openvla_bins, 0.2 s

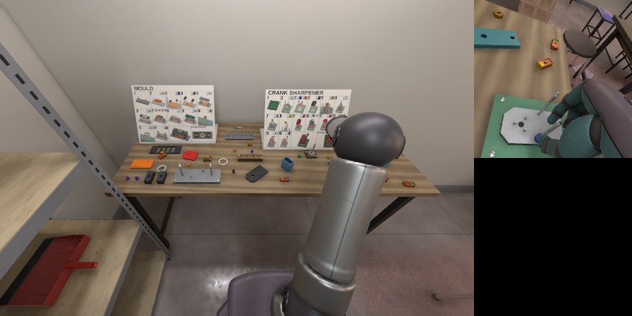R 481 31 769, 7 58 81, 92 27 -27, 8, tips 15 30 124, 15 63 126, 6 44 73, -10 40 66, -22 39 59. Base. Head 0 45. Camera 1417, 0 -71 -71

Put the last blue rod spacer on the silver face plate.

127 111 110 128 125 122 21 128 128 128 128 128 128 128 128 128 128 128 128 128 128 128 128 128 128 128 128
